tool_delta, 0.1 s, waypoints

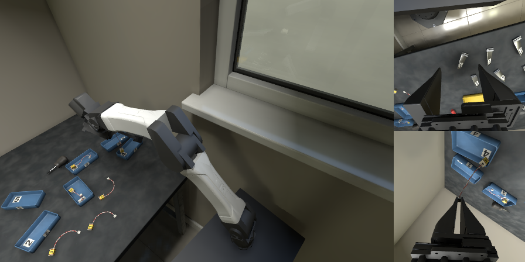R -332 547 557, -40 67 62, -40 48 -78, 7. L -460 581 -93, -1 100 2, -70 1 -72, 75. Camera 1510, 0 70 72, 100 0 0

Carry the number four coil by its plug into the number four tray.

R501501502500501500496 L501499500500500500500
